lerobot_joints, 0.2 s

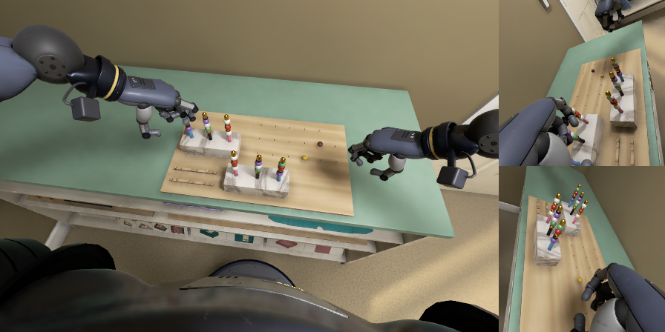R joints 95 78 -108 127 93 -43 -9, 404 -220 161, -6 4 -100, 57 83 0, 9, tips 18 30 106, 18 64 108, 6 44 74, -10 40 66, -21 39 60. L joints 106 80 -105 131 98 -51 -4, 399 218 230, -4 -4 -100, -59 81 -1, 31, tips 16 -15 107, 16 -79 107, 6 -43 74, -10 -40 66, -21 -40 59. Torso joints 714. Base. Head 8 60. Camera 116 10 609, 50 7 -86, 14 -99 0
{"right_j1.pos": 95.0, "right_j2.pos": 77.7, "right_j3.pos": -108.0, "right_j4.pos": 127.3, "right_j5.pos": 92.6, "right_j6.pos": -42.7, "right_j7.pos": -9.1, "right_grip.pos": 10, "right_thumb_x.pos": 17.7, "right_thumb_y.pos": 29.6, "right_thumb_z.pos": 106.4, "right_index_x.pos": 17.6, "right_index_y.pos": 64.3, "right_index_z.pos": 107.8, "right_middle_x.pos": 6.0, "right_middle_y.pos": 43.6, "right_middle_z.pos": 74.0, "right_ring_x.pos": -9.8, "right_ring_y.pos": 40.4, "right_ring_z.pos": 66.3, "right_little_x.pos": -21.4, "right_little_y.pos": 38.7, "right_little_z.pos": 60.0, "left_j1.pos": 105.6, "left_j2.pos": 79.7, "left_j3.pos": -104.9, "left_j4.pos": 130.9, "left_j5.pos": 98.1, "left_j6.pos": -51.4, "left_j7.pos": -4.2, "left_grip.pos": 32, "left_thumb_x.pos": 15.7, "left_thumb_y.pos": -15.4, "left_thumb_z.pos": 107.2, "left_index_x.pos": 16.3, "left_index_y.pos": -78.6, "left_index_z.pos": 107.3, "left_middle_x.pos": 6.3, "left_middle_y.pos": -43.4, "left_middle_z.pos": 73.9, "left_ring_x.pos": -10.3, "left_ring_y.pos": -40.3, "left_ring_z.pos": 65.6, "left_little_x.pos": -21.4, "left_little_y.pos": -39.5, "left_little_z.pos": 59.4, "t1.pos": 714.3, "forward.pos": 0.0, "left.pos": 0.0, "turn_left.pos": 0.0, "pan.pos": 8.2, "tilt.pos": 59.8}

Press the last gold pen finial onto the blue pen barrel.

{"right_j1.pos": 95.0, "right_j2.pos": 77.7, "right_j3.pos": -108.0, "right_j4.pos": 127.3, "right_j5.pos": 92.6, "right_j6.pos": -42.7, "right_j7.pos": -9.1, "right_grip.pos": 10, "right_thumb_x.pos": 18.0, "right_thumb_y.pos": 29.9, "right_thumb_z.pos": 106.2, "right_index_x.pos": 17.5, "right_index_y.pos": 64.0, "right_index_z.pos": 107.7, "right_middle_x.pos": 5.9, "right_middle_y.pos": 43.8, "right_middle_z.pos": 74.4, "right_ring_x.pos": -9.9, "right_ring_y.pos": 39.7, "right_ring_z.pos": 65.6, "right_little_x.pos": -21.2, "right_little_y.pos": 38.6, "right_little_z.pos": 60.0, "left_j1.pos": 105.6, "left_j2.pos": 81.0, "left_j3.pos": -104.3, "left_j4.pos": 129.6, "left_j5.pos": 100.9, "left_j6.pos": -52.8, "left_j7.pos": -7.6, "left_grip.pos": 32, "left_thumb_x.pos": 15.6, "left_thumb_y.pos": -15.3, "left_thumb_z.pos": 107.2, "left_index_x.pos": 16.3, "left_index_y.pos": -78.7, "left_index_z.pos": 107.2, "left_middle_x.pos": 6.3, "left_middle_y.pos": -43.4, "left_middle_z.pos": 74.0, "left_ring_x.pos": -10.4, "left_ring_y.pos": -40.5, "left_ring_z.pos": 65.1, "left_little_x.pos": -21.8, "left_little_y.pos": -39.5, "left_little_z.pos": 58.7, "t1.pos": 714.3, "forward.pos": 0.0, "left.pos": 0.0, "turn_left.pos": 0.0, "pan.pos": 8.2, "tilt.pos": 59.8}
